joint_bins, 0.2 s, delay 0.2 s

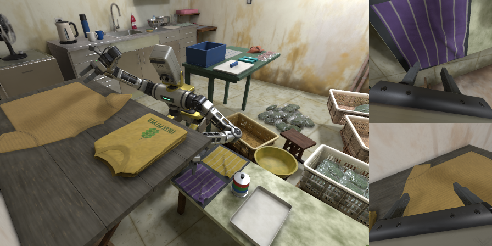R joints 130 33 -77 87 60 -106 -120, 514 -226 640, 81 -35 -46, -39 -92 1, 110. L joints -7 60 3 130 54 -96 -9, 343 352 117, 23 6 -97, 64 75 19, 53. Torso joints 6. Base. Camera 1018 773 1003, -68 -47 -56, -56 83 -2

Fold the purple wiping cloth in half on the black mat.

128 128 128 128 128 128 128 255 134 103 112 120 106 133 158 125 128 128 128 128
